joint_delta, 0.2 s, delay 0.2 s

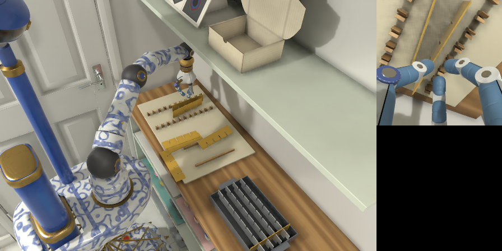R joints -40 60 -34 52 30 76 -68, 617 273 92, 0 1 -100, 15 99 1, 16, tips 0 -16 147, 14 8 147, -14 8 147. Torso joints 540. Base. Camera -97 -723 1126, 41 56 -72, 80 -60 -1

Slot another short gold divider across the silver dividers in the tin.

R504512506492503498502499t500500500i500500500m500500500 B500500500
